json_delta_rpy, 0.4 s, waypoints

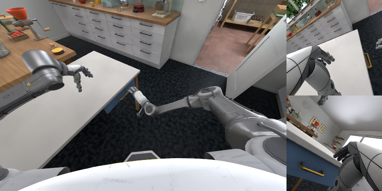R 602 39 784, 59 35 -73, 63 37 68, 96, tips 10 -5 134, 25 108 136, 7 107 135, -11 107 132. L 568 305 1002, 0 -1 -100, -98 18 0, 104, tips 9 10 133, 25 -112 135, 7 -113 136, -12 -113 131. Base. Camera 129 -5 1416, 60 -5 -80, -9 -100 0

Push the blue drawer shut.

{"right": {"position": {"x": -17.2, "y": -21.6, "z": 38.5}, "rotation": {"roll": -4.4, "pitch": 8.2, "yaw": -6.6}, "grip": 1.00, "thumb": {"thumb_x": -0.4, "thumb_y": -5.0, "thumb_z": -0.8}, "index": {"index_x": 0.0, "index_y": 5.0, "index_z": -1.0}, "middle": {"middle_x": 0.0, "middle_y": 6.4, "middle_z": 0.3}, "ring": {"ring_x": 0.0, "ring_y": 5.6, "ring_z": 0.0}}, "left": {"position": {"x": 0.1, "y": 0.1, "z": 0.0}, "rotation": {"roll": 0.1, "pitch": 0.0, "yaw": 0.0}, "thumb": {"thumb_x": 0.2, "thumb_y": 0.1, "thumb_z": 0.1}, "index": {"index_x": -0.1, "index_y": -0.3, "index_z": -0.1}, "middle": {"middle_x": -0.1, "middle_y": -0.3, "middle_z": 0.0}, "ring": {"ring_x": 0.1, "ring_y": -0.3, "ring_z": -0.1}}, "base": {"forward": 0.1, "left": 0.0, "turn_left": 0.0}}
